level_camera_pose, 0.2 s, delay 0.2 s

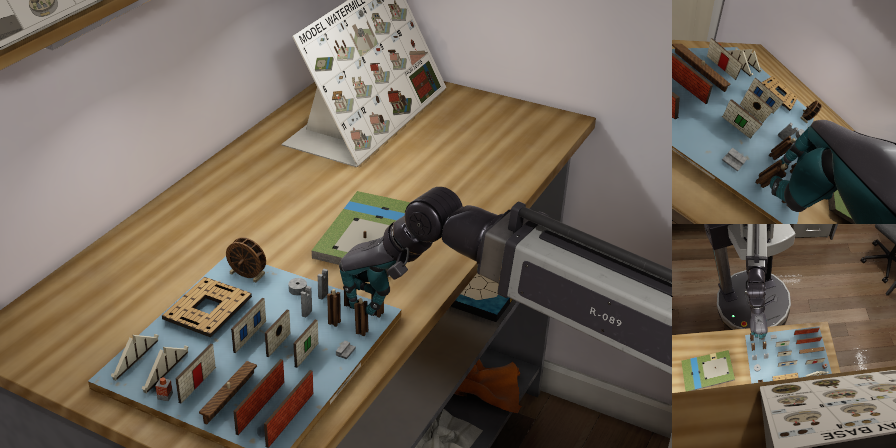R 29 1031 1298, 1 100 0, -86 1 50, 0, tips 15 35 122, 16 63 122, 6 36 86, -8 31 78, -18 32 70. Base. Camera 1954, -1 56 83, 100 2 0
R507758575501600500414501550000t500500500i500500500m500500500r500500500l500500500 B500500500

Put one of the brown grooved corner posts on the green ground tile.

R507755575501600500414501550000t502520493i503480495m500497493r500498493l503499493
